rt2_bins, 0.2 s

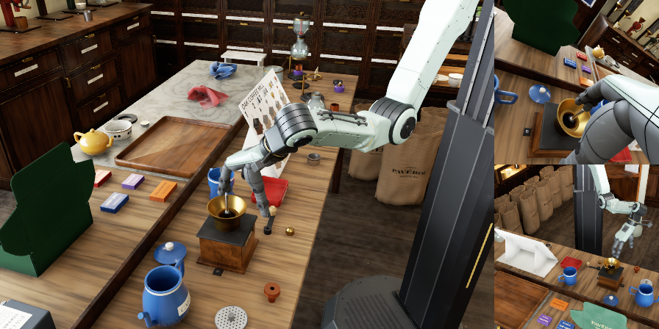R 649 133 234, 1 0 -100, 55 -83 0, 115, tips 19 -12 148, 31 124 150, 8 123 150, -13 48 80. Base. Camera 821 919 817, -19 -83 -52, -97 22 0

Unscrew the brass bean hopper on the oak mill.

0 135 109 137 128 129 100 1 128 128 128 128 128 128 128 128 128 128 128 128 128 128 128
